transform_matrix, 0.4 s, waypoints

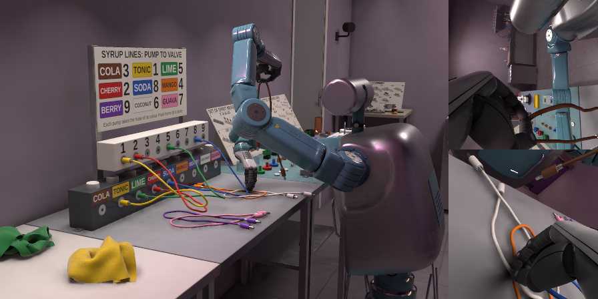R 568 -100 21, 5 7 -100, -72 69 1, 0, tips 16 44 123, 23 55 125, 7 53 124. L 446 44 432, 40 -49 -78, 63 76 -15, 0, tips 17 -38 107, 19 -52 109, 7 -45 63. Base. Camera -212 1672 520, 44 -88 -18, -89 -45 0
right matrix: -0.689 -0.723 0.051 0.568 -0.720 0.690 0.072 -0.100 -0.087 0.013 -0.996 0.021; gripper: 0.000; thumb: 0.016 0.044 0.123; index: 0.023 0.055 0.125; middle: 0.007 0.053 0.124
left matrix: -0.667 0.627 0.402 0.446 0.426 0.764 -0.485 0.044 -0.611 -0.153 -0.776 0.432; gripper: 0.000; thumb: 0.017 -0.038 0.107; index: 0.019 -0.052 0.109; middle: 0.007 -0.045 0.063
base: 0.000 0.000 0.000

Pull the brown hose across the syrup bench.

right matrix: -0.689 -0.723 0.051 0.567 -0.720 0.691 0.071 -0.101 -0.087 0.013 -0.996 0.019; thumb: 0.015 0.041 0.124; index: 0.024 0.055 0.125; middle: 0.007 0.053 0.125
left matrix: -0.673 0.622 0.401 0.445 0.429 0.769 -0.473 0.045 -0.603 -0.146 -0.784 0.433; thumb: 0.019 -0.048 0.102; index: 0.021 -0.043 0.103
base: 0.000 0.001 0.000
